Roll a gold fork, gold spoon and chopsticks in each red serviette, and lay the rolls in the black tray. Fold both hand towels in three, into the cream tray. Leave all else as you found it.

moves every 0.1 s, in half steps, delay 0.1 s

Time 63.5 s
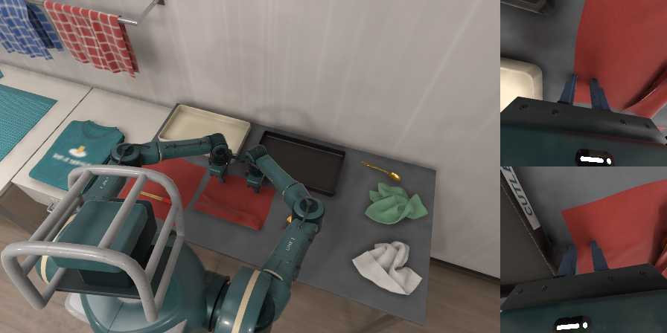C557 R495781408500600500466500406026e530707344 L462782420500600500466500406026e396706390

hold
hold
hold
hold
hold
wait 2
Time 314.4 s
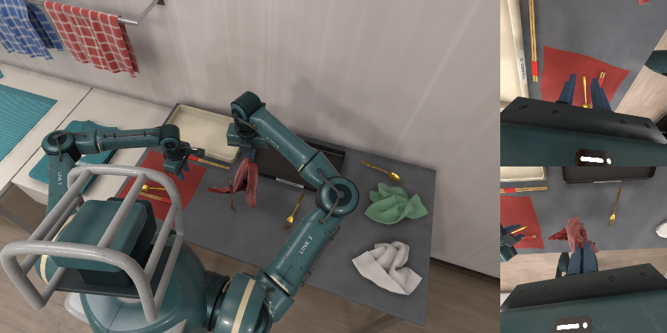C557 R490702388501600500599499485003e540665335 L430752405501600500467500405029e357687388

hold
hold
hold
hold
R500500500500502500500
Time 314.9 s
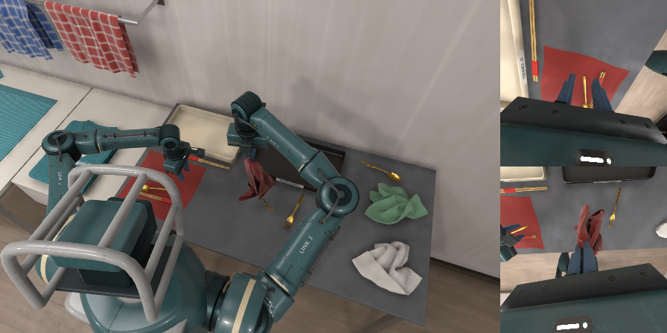C557 R490702388501600500599499485003e540665335 L430752405501600500467500405031e357687388

hold
hold
hold
hold
hold
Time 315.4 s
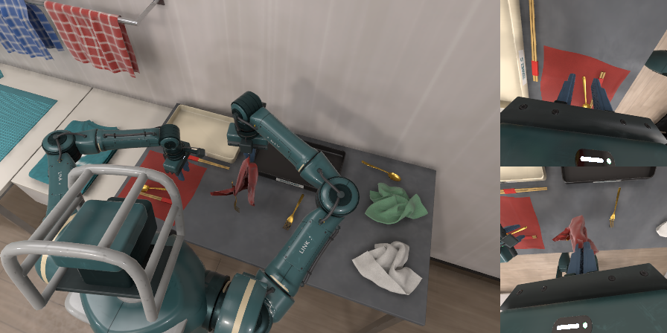C557 R490702388501600500599499484003e540665335 L430752405501600500468500405031e357687388

hold
hold
hold
hold
hold
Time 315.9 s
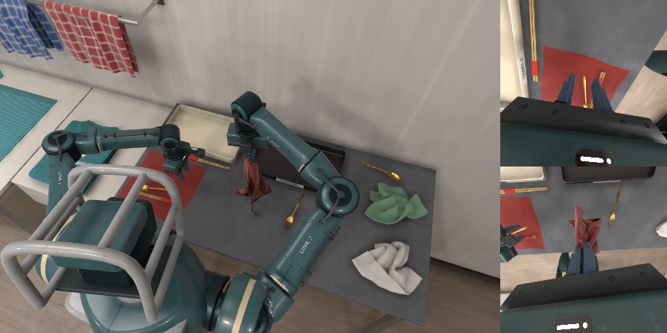C557 R490702388501600500599499484003e540665335 L430752405501600500468500405031e357687388

hold
hold
hold
hold
hold
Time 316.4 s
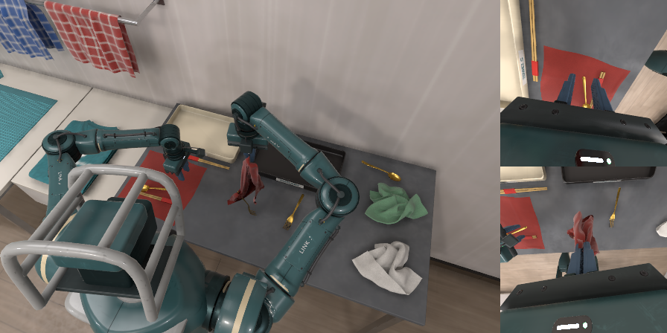C557 R490702388501600500599499484003e540665335 L430752405501600500468500405031e357687388

hold
hold
hold
hold
hold
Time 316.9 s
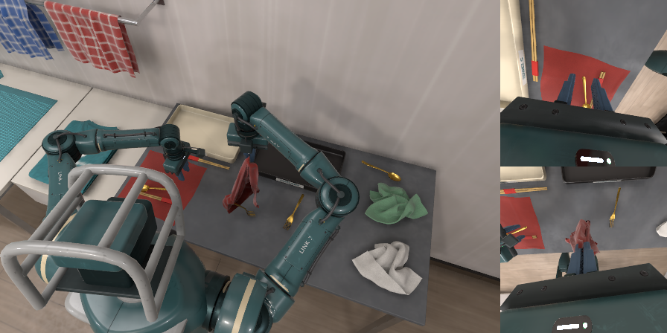C557 R490702388501600500599499484003e540665335 L430752405501600500468500405031e357687388

hold
hold
hold
hold
hold
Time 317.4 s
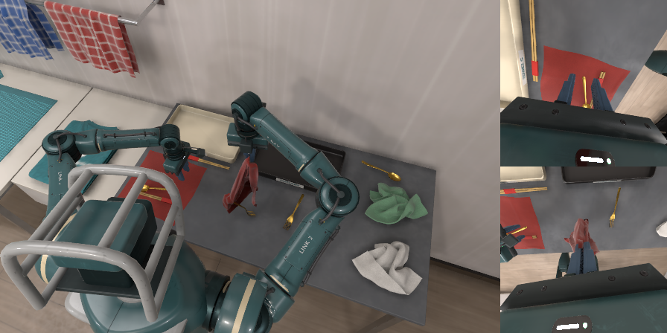C557 R490702388501600500599499484003e540665335 L430752405501600500468500405031e357687388

hold
hold
hold
hold
hold
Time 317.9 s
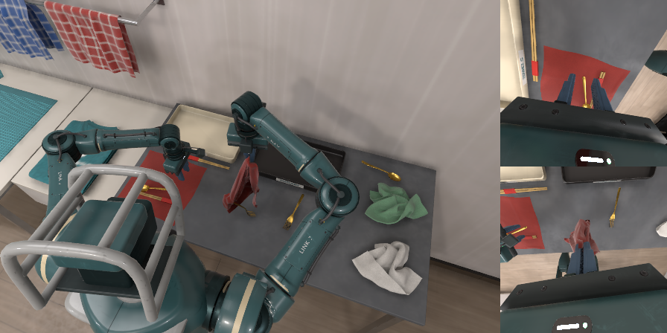C557 R490702388501600500599499484003e540665335 L430752405501600500468500405031e357687388

hold
hold
hold
hold
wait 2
R493486503500486500500e493484498 L485500506500504500500
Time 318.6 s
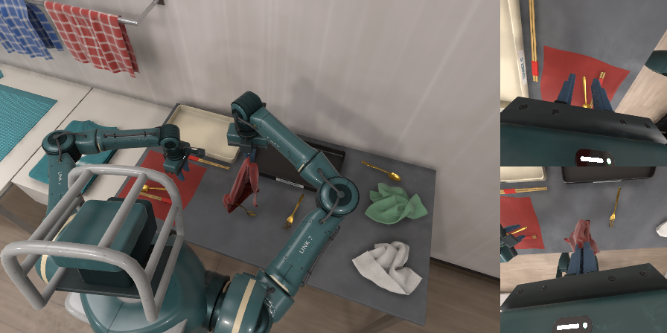C557 R490702388501600500599499484003e540665335 L430752405501600500468500405031e357687388

R485472506500472500500e483470500 L468500512500508500500
R480462508500468500500e476468505 L456500515500510500500
R480460510500468500500e472468507 L453500516500510500500
R480456510500468500500e471464503 L449500518501510502500
R478456511500470500500e468468506 L449500518501510502500
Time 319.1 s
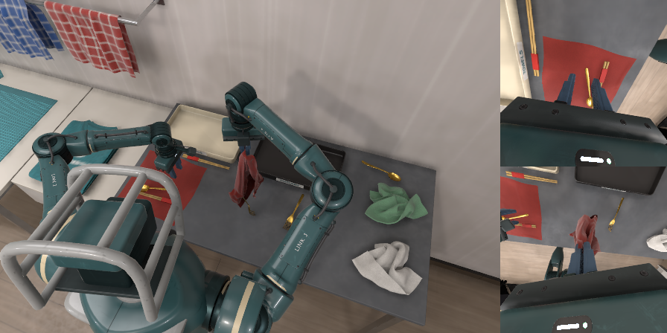C557 R486695390501600500600499507003e535658336 L421752408501600500461500408031e350687385

R477458511500470500500e465470505 L451500517500510500500
R477464511500468500500e467472502 L453500518500508500500
R478472511500466500500e470480505 L461500515500508500500
R480480510500468500500 L468500511500508500500
R480490510500468500500 L475500508500506500500
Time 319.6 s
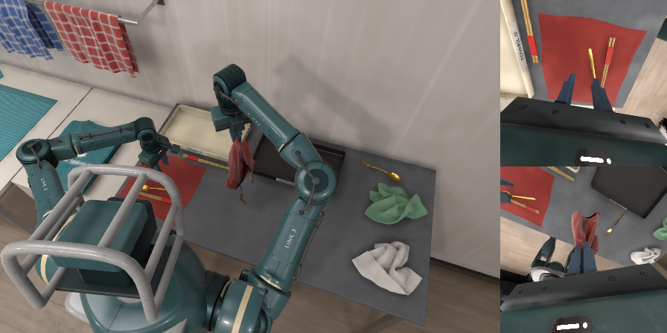C557 R480685393500600500593499536003e526651337 L408752413500600500453500412031e341687380

R480496510500466500500e480494508 L481500507500504500500
R482498509500466500500e480488504 L485500506500504500500
R482498509500466500500e479492506 L485500506500506500500
R481498512500466500500e480500508 L485500506
R481498512500464500500 L486500508500504500500
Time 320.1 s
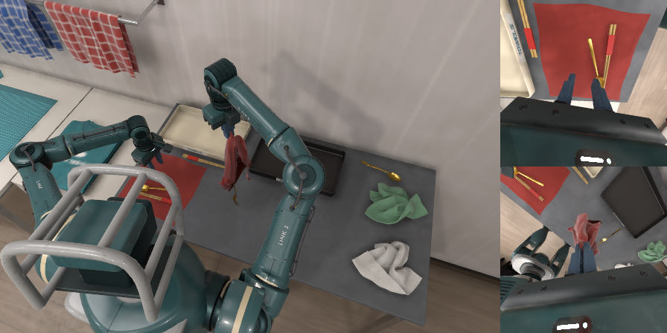C557 R475683395500600500577500564003e521649339 L403752415500600500448500414031e338687377

R481498512500464500500 L486500508500504500500
R483498511500464500500 L488500507501504502500
R483498511500464500500 L490500506501504502500
R483500511500464500500 L490500506500504500500
R480500510500462500500 L490500506500504500500
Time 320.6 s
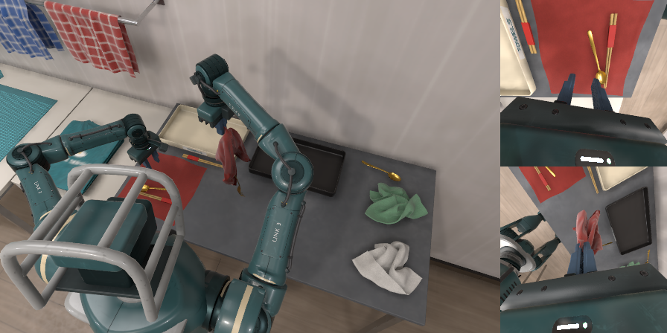C557 R469683399500600500548500588003e514651343 L399752417500600500445500417031e336687376

R480498510500464500500 L490500506500504500500
R483498511499464498500 L491500506
R485500510499464498500 L491500506500504500500
R483500511500464500500 L491500506
R485498510500464500500 L491500506500502500500
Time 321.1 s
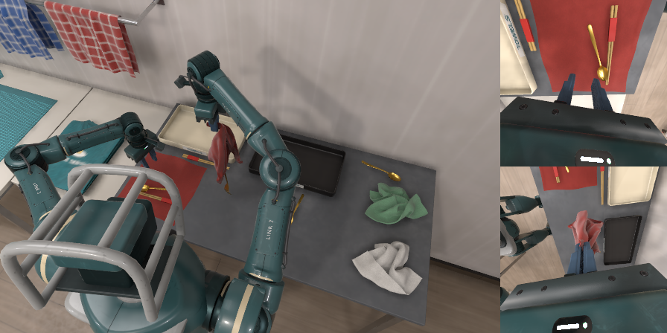C557 R464683401500600500515500599003e507652345 L397752418500600500442500419031e335687375

R484498508500466500500 L493500505500502500500
R484500508500466500500 L493500505500504500500
R487500510500466500500 L493500505
R488500509500468500500 L494500502500502500500
R488500507500470500500 L494500502500504500500
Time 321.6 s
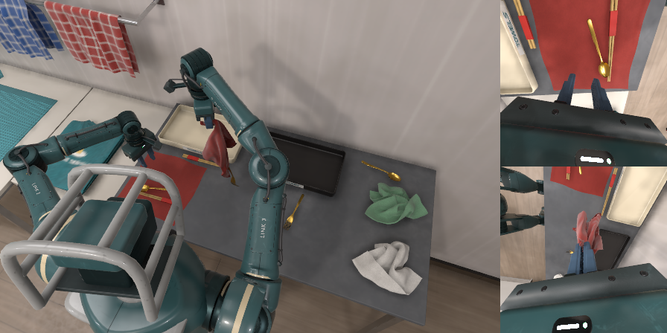C557 R460683404500600500483500598003e501653347 L395752419500600500440500420031e335687375

R488498507502470499500 L495500504
R488498507502470499500 L495500504500502500500
R492500507500472500500 L497500503
R491500506499474498500 L497500503500502500500
R493500505499478498500 L497500503
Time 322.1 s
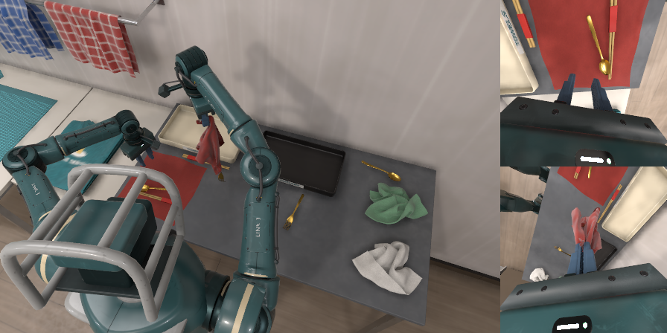C557 R457683406500600500456500590003e497654347 L393752420500600500438500421031e334687375

R496498501500486500500 L496500501500502500500
hold
R500500500
hold
hold
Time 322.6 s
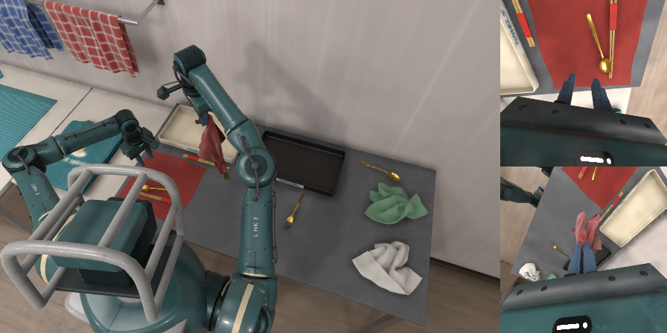C557 R457682406500600500449500586003e496654347 L393752421500600500437500422031e334687374

hold
hold
hold
hold
hold
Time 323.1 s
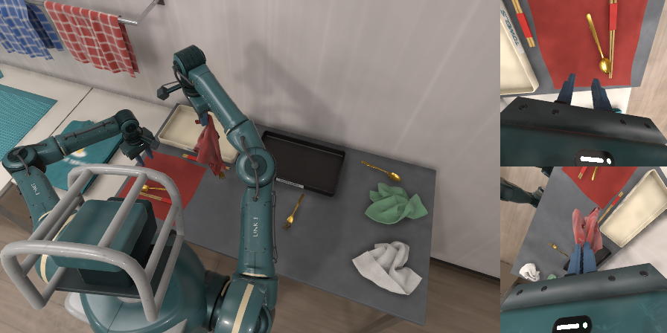C557 R456683406500600500449500586003e496654348 L393752421500600500437500422031e334687374

hold
hold
hold
hold
hold
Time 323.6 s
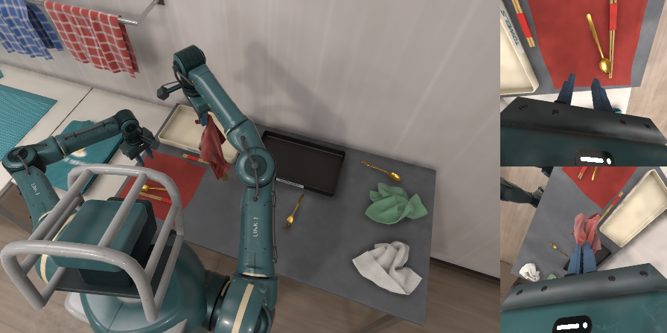C557 R456683406500600500449500586003e496654348 L393752421500600500437500422031e334687374

hold
hold
hold
hold
hold
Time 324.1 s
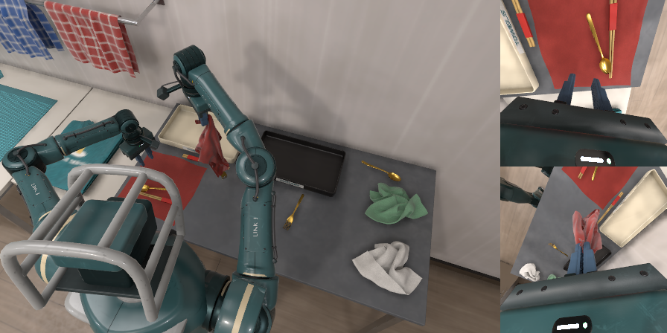C557 R456683406500600500449500586003e496654348 L393752421500600500437500422031e334687374

hold
hold
hold
hold
hold
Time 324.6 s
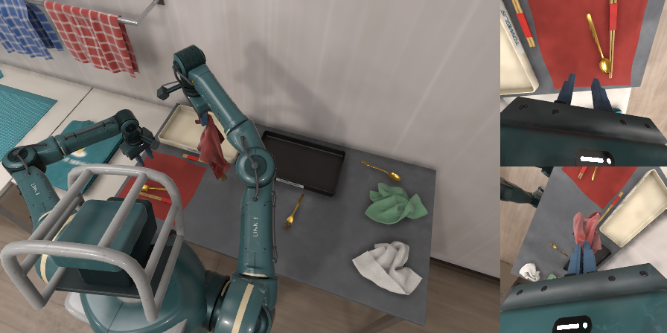C557 R456683406500600500449500586003e496654348 L393752421500600500437500422031e334687374

hold
hold
hold
hold
hold
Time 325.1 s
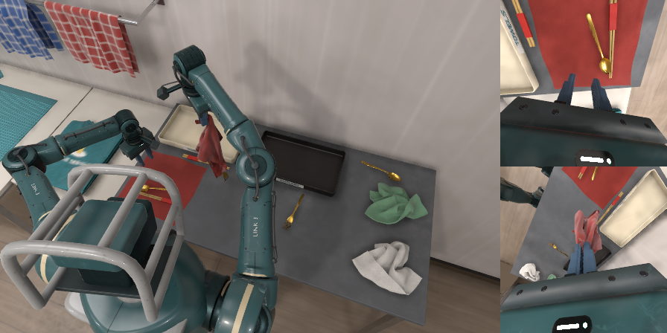C557 R456683406500600500449500586003e496654348 L393752421500600500437500422031e334687374

hold
hold
hold
hold
hold
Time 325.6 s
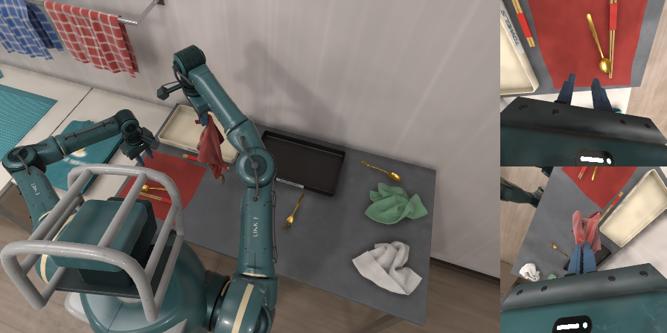C557 R456683406500600500449500586003e496654348 L393752421500600500437500422031e334687374

hold
hold
hold
hold
R502514499500484500500 L504500499
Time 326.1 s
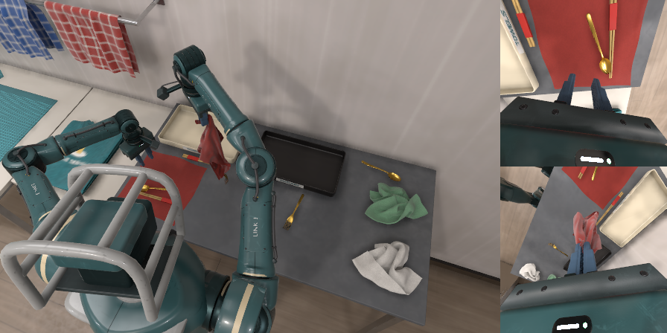C557 R456683406500600500449500586003e496654348 L393752421500600500437500422031e334687374

R501528497500468500500 L506500498
R503536497500462500500 L507500497
R503540497499464498500 L507500497
R502542495497470499500 L507500497
R503540492498480501500 L507500497
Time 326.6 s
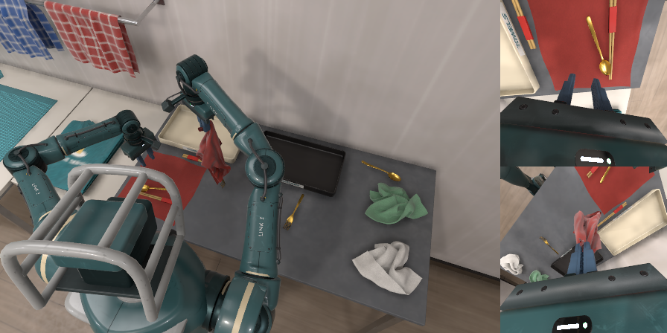C557 R457691405501600500427500568003e502658349 L394752420500600500437500422031e335687375

R509534486500490500500 L510500498
R516530476 L514500497500502500500
R527528464 L518500497
R534528455 L520500496500504500500
R541526445 L523500498500506500500
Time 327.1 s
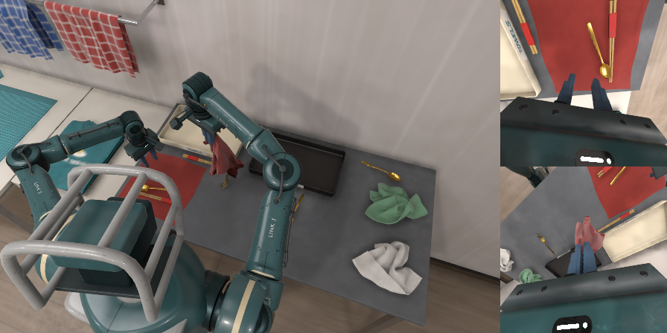C557 R462700399501600501422500563003e516662347 L398752419500600500436500423031e337688377

R545524439 L525500497500506500500
R549524438498500501500e574506464 L526498496500506500500
R547526439 L526498496500506500500e518494512
R544528442 L527500498502504499500e518494512
R542530447 L526500496502504499500e514496509
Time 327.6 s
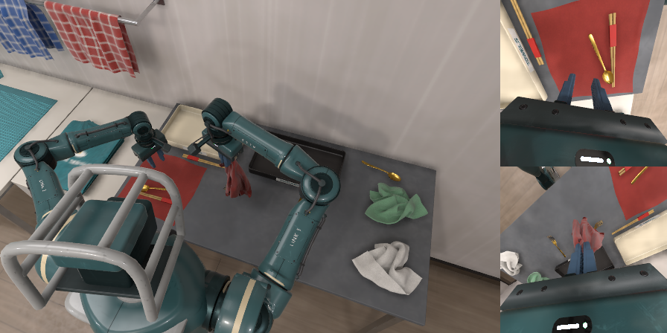C557 R473706384500600501422500563003e533664340 L404752418500600500432500427031e341687379

R536532454 L526502494500506500500
R533534457498502501500 L526500496
R531538458498504501500 L526502496500504500500
R531542458500506500500 L528504495500504500500
R530542460500508500500 L528504495500504500500
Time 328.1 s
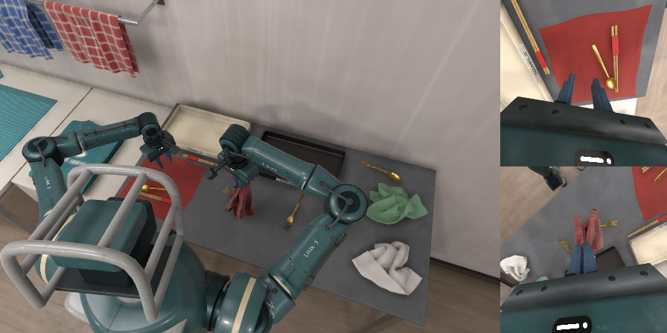C557 R483716372500600500424500564003e546670331 L412752417500600500429500429031e346687383

R530544460500508500500 L530502495500504500500
R528546463500510500500 L530504495500504500500
R527548464498510501500 L530504495
R525548466498510501500 L530504495500504500500
R524548467500510500500 L531504492
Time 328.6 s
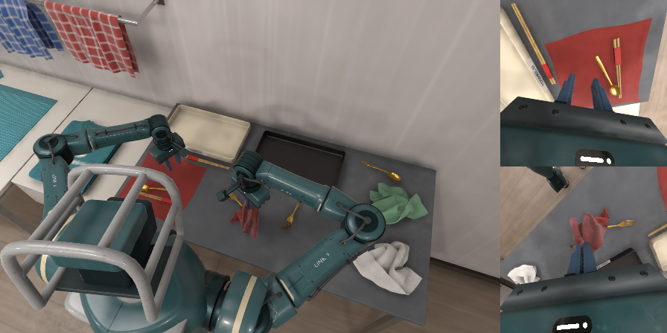C557 R492729360500600500430500572003e557678320 L421753416500600500427500432031e353688386

R522548470500508500500 L532506489500504500500
R523552472499506498500 L534506489500504500500
R521554477499506498500 L536506488500504500500e528496511
R519556477500506500500 L540508487500504500500
R519562477500506500500 L545508484500504500500
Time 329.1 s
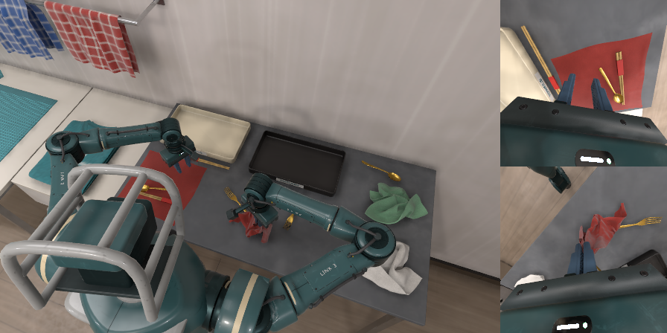C557 R497742353501600500435500576003e561684314 L429755413500600500424500435031e359688389

R519566477e514524475 L549510483500506500500
R518566480500504500500 L551512482500506500500
R518564480500506500500 L551512482499506498500
R517562483 L549510483
R514556486500504500500 L544508485500504500500
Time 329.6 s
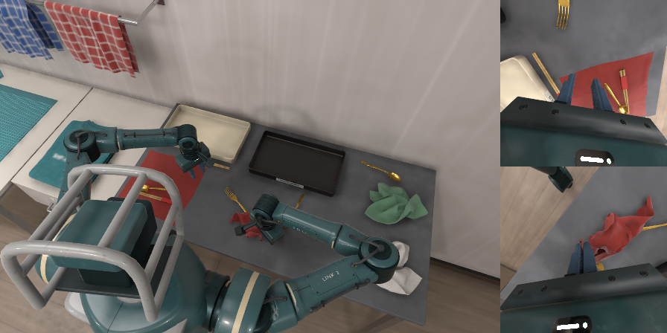C557 R503760348500600500439501579003e565691308 L442758409500600500421500439031e370690392

R512548487 L538508487500504500500
R510538487502504499500 L529508491500504500500e527500502
R504520494 L515504494e513494501
hold
hold
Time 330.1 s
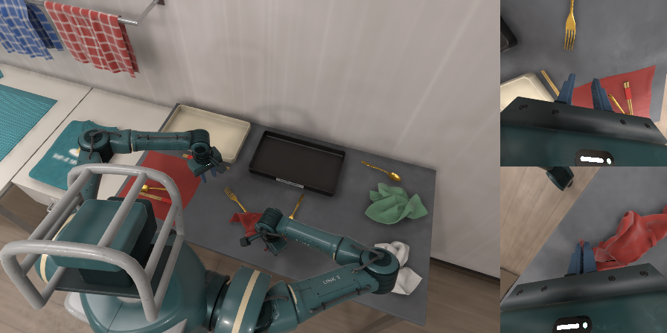C557 R506771345501600501441500581003e566696304 L451760406500600500419500441031e378691393

L500500500
L505502496
L523510487500496500500
L545518474500492500497
L563524464500490500500
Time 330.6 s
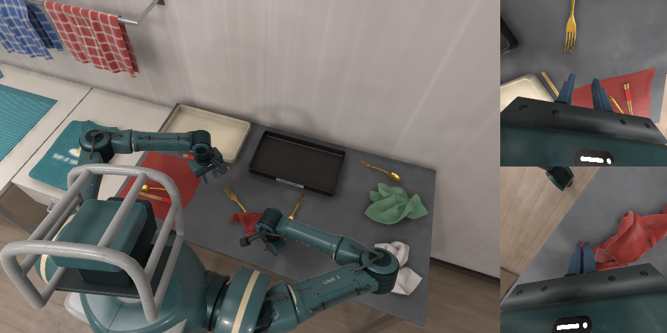C557 R505771345501600501441500581003e566696304 L453760405500600500420500440031e380691393

L572528459502490499500
L573532456502490499500
L568532460500492500500
L554532468500494500500e553516488
L538530476e539514489
